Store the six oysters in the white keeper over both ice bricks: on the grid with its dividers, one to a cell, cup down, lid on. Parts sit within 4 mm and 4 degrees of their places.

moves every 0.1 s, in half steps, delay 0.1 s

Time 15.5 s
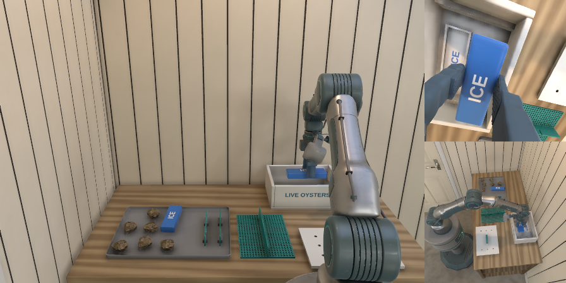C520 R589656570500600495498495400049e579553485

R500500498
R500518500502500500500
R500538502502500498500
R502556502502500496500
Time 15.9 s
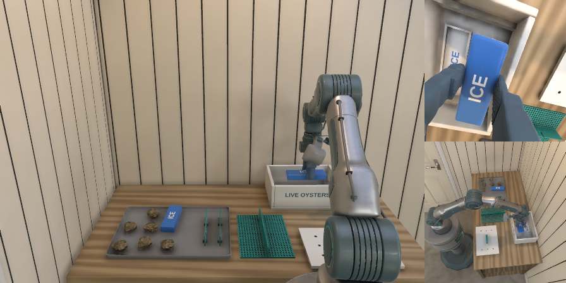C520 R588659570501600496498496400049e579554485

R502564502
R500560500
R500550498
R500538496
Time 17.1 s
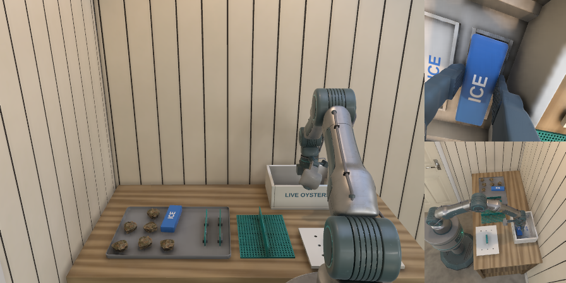C520 R588681570502600496498496400049e579565492

R502504498501500506500
R502502498500500504500
hold
hold
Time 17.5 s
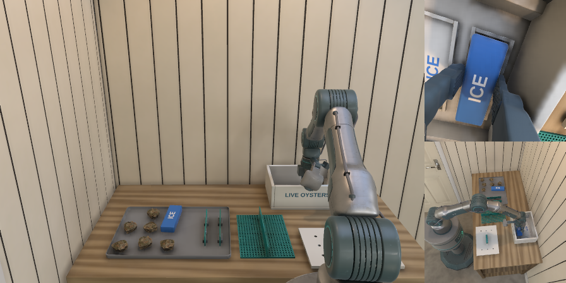C520 R588682570499600496498496400049e580566492

R500496498500500500500
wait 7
R500496498500500500510
R500496498500500500503
hold
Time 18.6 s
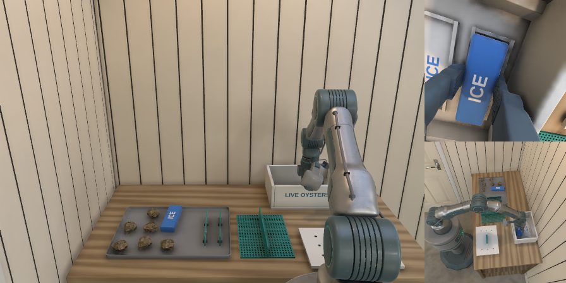C520 R588682570499600496498496400051e580566492

R502500498500500502500
hold
R502500498
hold
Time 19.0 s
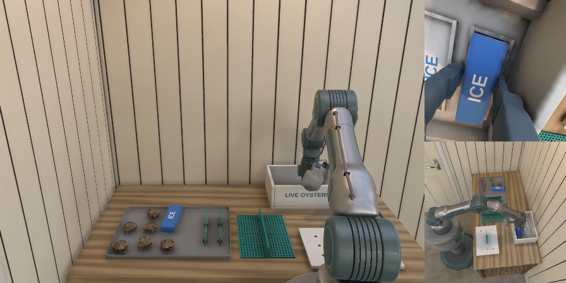C520 R588682570498600496498496400052e580566493

hold
R502480498
R502460498
R502438498
R500426496
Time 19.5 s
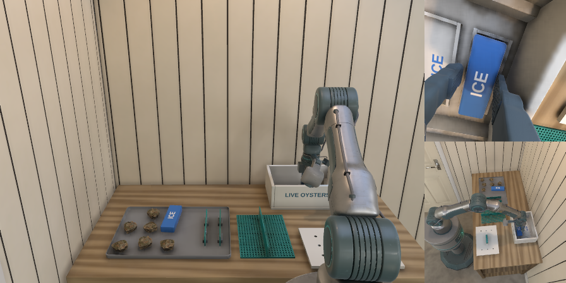C520 R588677570498600496498496400052e580564491

R498410496
R489400493500502500500
R458408489506510499500
R423426483512520499500
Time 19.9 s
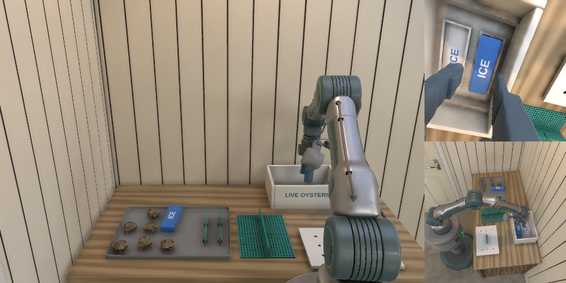C520 R586658570498600497497497400052e579555486

R393448479518528500500
R376464477523536503503
R370478475523542507500
R370486475522546511500
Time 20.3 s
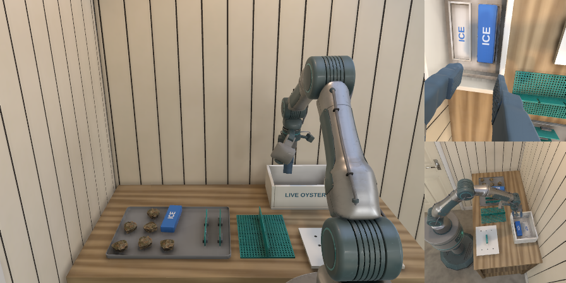C520 R562648566499599512474511404055e568541475

R370492473516550518500
R368496474513552521500
R368500474507554523500
R368504472503556526500
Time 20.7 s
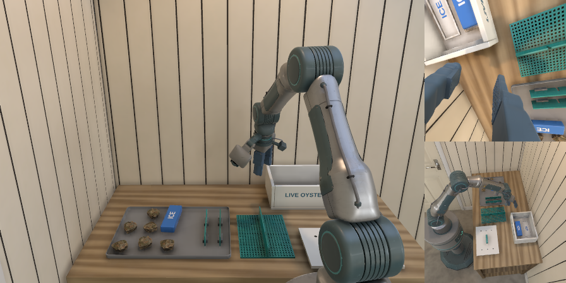C520 R534647561495597524439516423055e557534466

R369506469495556525500
R369510469489554522500
R369514469484554518500
R369516469480554515500
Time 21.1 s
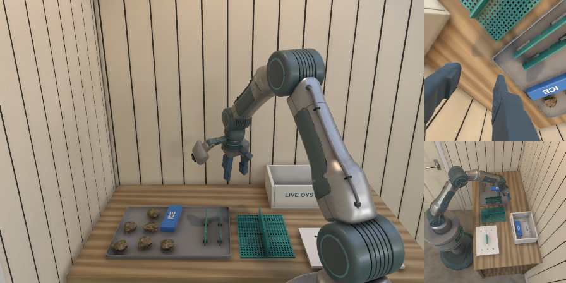C520 R505650554490597523411502454055e546535464

R371516467479550509500
R373520469478546503500
R375524469477542497500
R375528469479538494500
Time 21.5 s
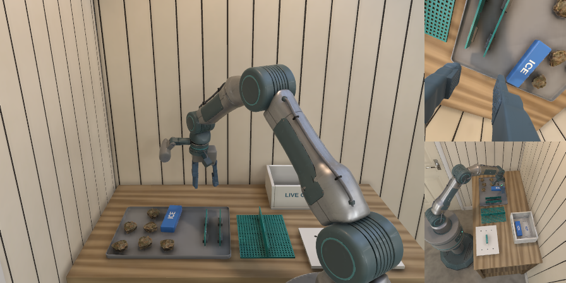C520 R478654548493599510401494490055e530545468

R380532470485530494500
R392536473489520495500
R423536479494510497500
R456530487
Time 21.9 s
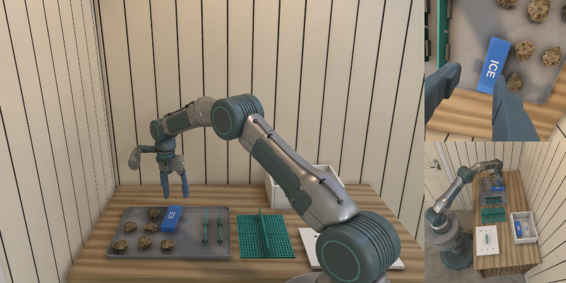C520 R453662542500600500401500510055e513564472

R483516494
hold
hold
hold
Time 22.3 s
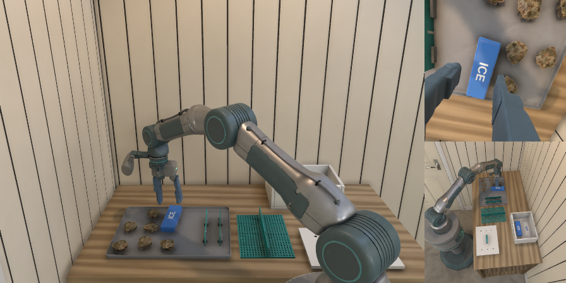C520 R449666541500600500401500511055e509570473

R502512496
R502532496502500502500
R502550498
R504556498
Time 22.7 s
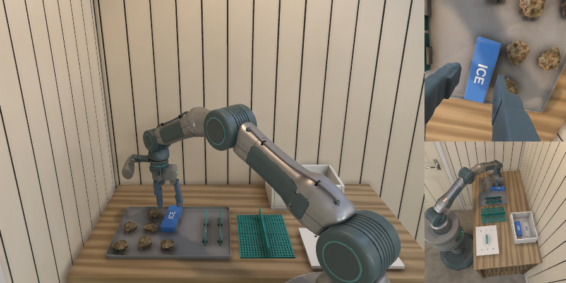C520 R449671541500600500401500511055e509571473

R504552498
R502538498
R502528498
R504522498
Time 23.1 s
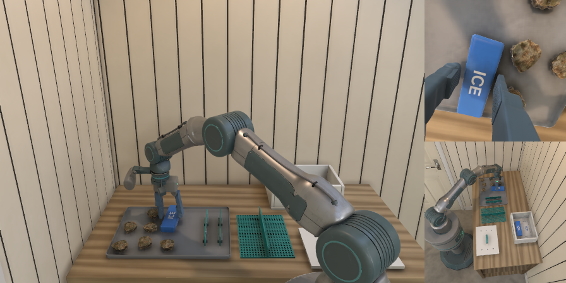C520 R449681541500600500401500511055e508576475

R504514498
hold
hold
R500496496500500500485
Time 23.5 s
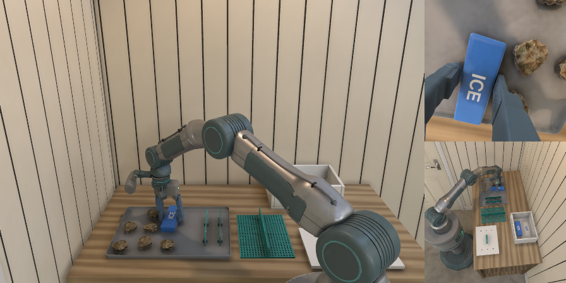C520 R450684541499600500401499511055e507578476

hold
R502498498
hold
hold
hold
